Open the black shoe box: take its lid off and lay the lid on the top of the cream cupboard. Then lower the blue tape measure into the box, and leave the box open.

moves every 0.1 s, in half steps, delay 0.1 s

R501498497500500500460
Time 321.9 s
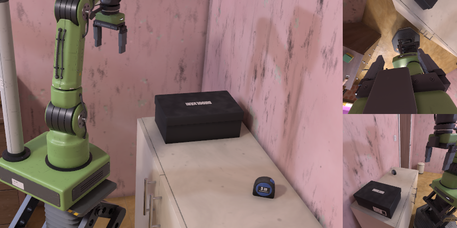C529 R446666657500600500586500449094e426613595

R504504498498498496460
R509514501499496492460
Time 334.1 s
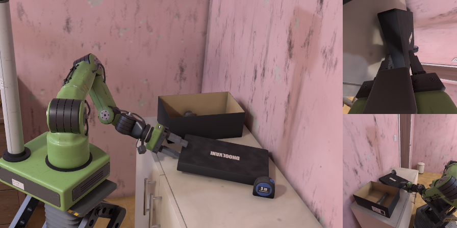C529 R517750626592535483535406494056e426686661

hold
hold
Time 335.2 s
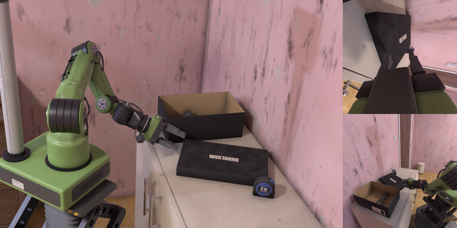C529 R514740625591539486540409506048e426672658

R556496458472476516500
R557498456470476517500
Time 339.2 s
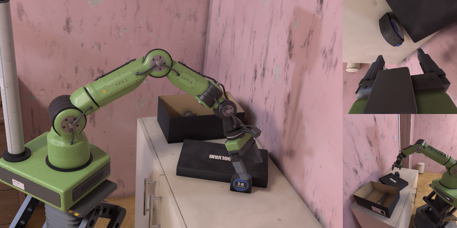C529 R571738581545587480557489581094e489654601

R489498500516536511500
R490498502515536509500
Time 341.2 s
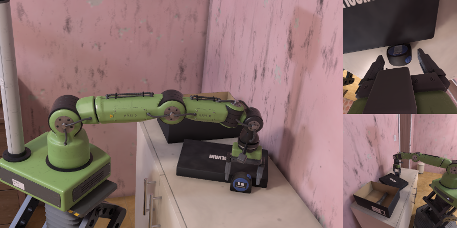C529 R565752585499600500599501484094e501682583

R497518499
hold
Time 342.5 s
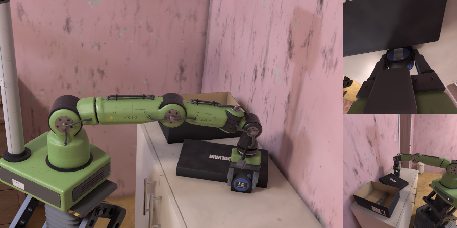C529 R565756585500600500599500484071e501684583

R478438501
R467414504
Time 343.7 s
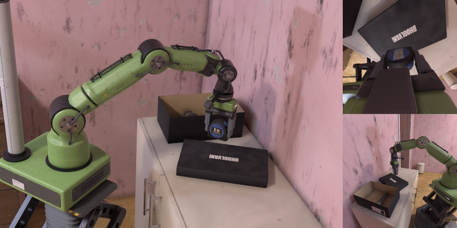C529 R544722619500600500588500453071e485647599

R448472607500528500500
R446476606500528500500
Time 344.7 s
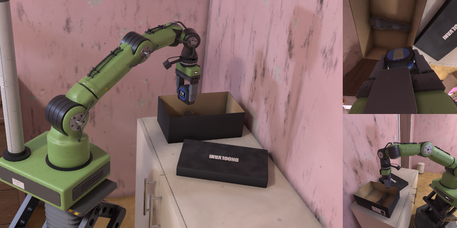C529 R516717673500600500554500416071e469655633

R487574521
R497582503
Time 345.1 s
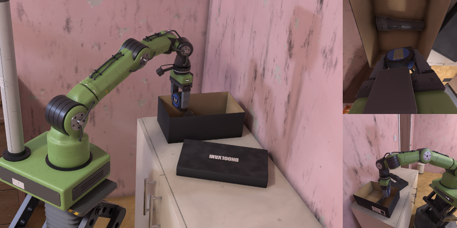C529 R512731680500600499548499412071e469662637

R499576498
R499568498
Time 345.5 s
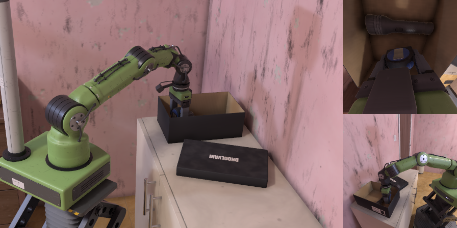C529 R513748680500600499548499412071e473669637

R499520498
R499518498
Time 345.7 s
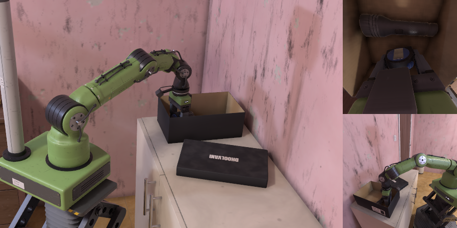C529 R513752680500600500548500412071e474671637

R498510496
hold
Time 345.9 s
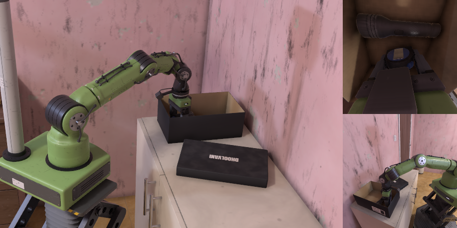C529 R513754680500600500548500412071e475673637

hold
R499496498
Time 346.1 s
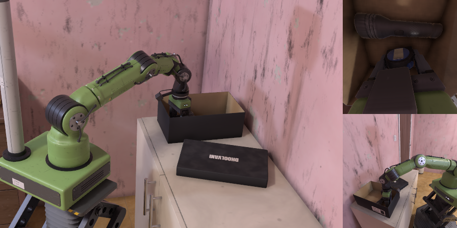C529 R512755680500600500548500412071e475673637

hold
hold
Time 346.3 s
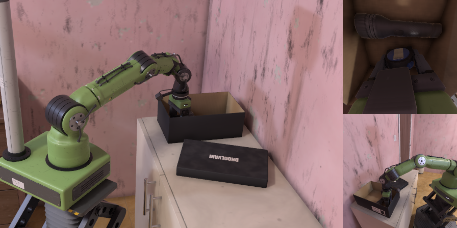C529 R513755680500600500548500412071e475673637

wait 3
R500496496
hold
hold
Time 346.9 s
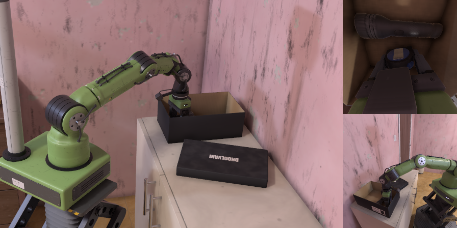C529 R513755680500600500548500412071e475673637

hold
R498496496500500500517
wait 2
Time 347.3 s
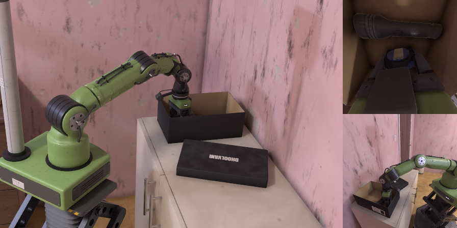C529 R513755680500600500548500412071e475673637

hold
R499498498
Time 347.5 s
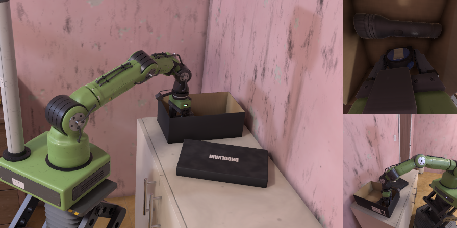C529 R513755680500600500548500412084e475673637

hold
R499496498
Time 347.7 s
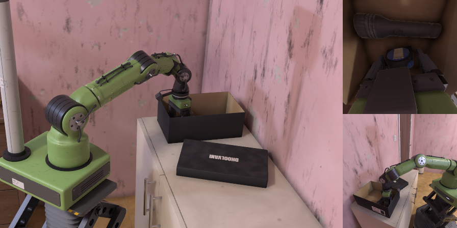C529 R513755680500600500548500412088e475673637

R499486498
R499472498
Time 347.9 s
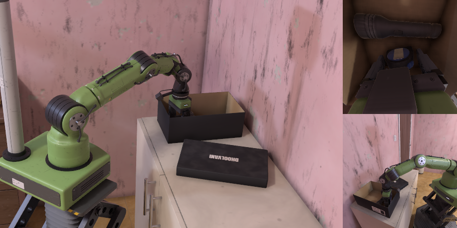C529 R513755680500600500548500412088e475673637

R497448499
R497428497
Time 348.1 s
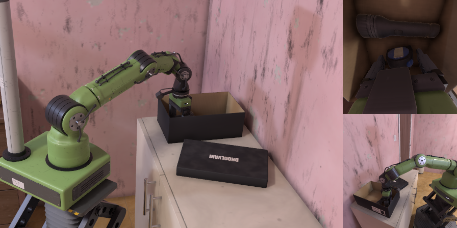C529 R513751680500600500548500412088e474670636

R498416496
R498412496e480470504
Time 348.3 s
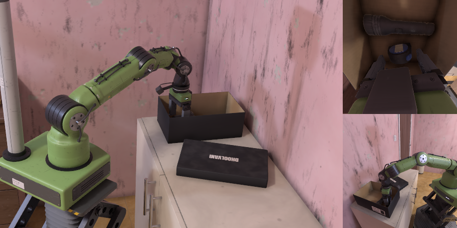C529 R513746680500600500548500412088e473668636

R494410492e478466501
R487410486e479454492
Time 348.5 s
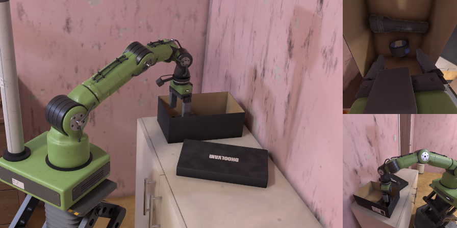C529 R513737680500600500548500412088e471664636

R476412474e481436476
R466416462e482426462
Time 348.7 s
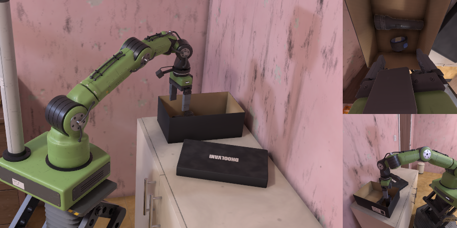C529 R512728679500600500548500412088e469659635

R461424456e483426455
R464432457e482438458
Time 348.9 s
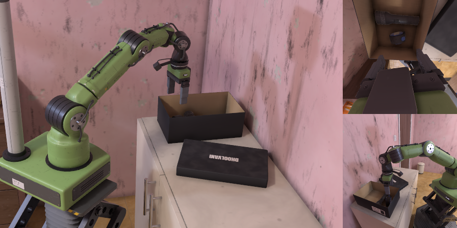C529 R508719675500600500548500412088e467651631

R473450468
R482468479
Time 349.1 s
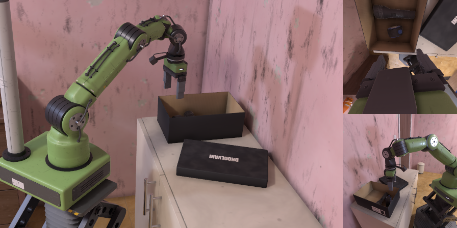C529 R505712671500600500548500412088e465644627

R489484490
hold
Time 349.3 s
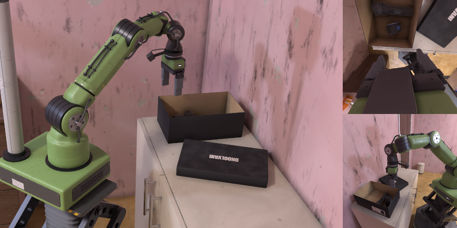C529 R503709669500600500548500412088e464641625

hold
hold
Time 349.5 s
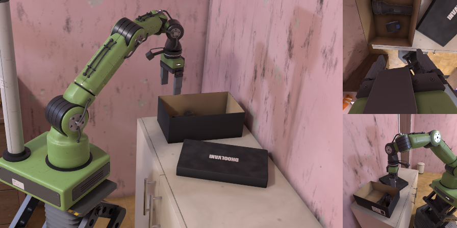C529 R502708669500600500548500412088e464640624

hold
hold
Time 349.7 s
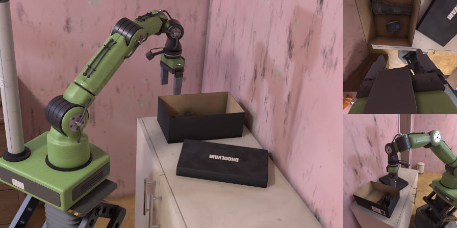C529 R502708669500600500548500412088e464640624

hold
hold
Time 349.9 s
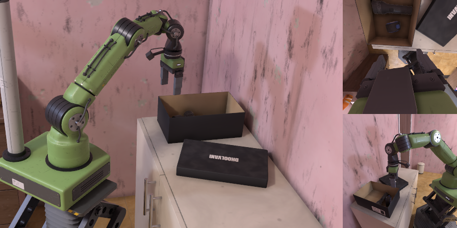C529 R502708669500600500548500412088e464640624

hold
hold
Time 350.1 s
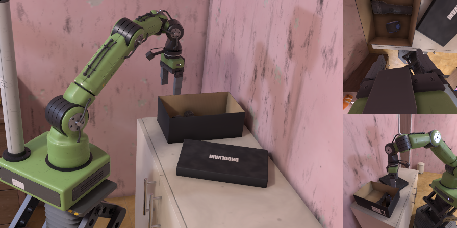C529 R502708669500600500548500412088e464640624

done
